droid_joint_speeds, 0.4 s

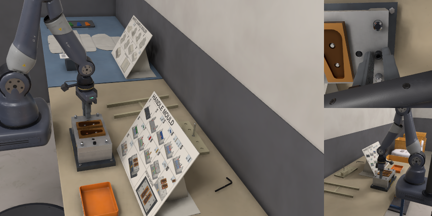R joints -4 26 126 0 28 168, 326 16 107, 0 0 -100, -27 96 0, 17. Torso joints 595. Base. Camera 159 -1294 899, 32 81 -49, 94 -32 7

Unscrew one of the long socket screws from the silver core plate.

[0.01, 0.00, 0.00, 0.03, -0.01, -1.04, 1.00, 0.000, 0.000, 0.000, 0.000]
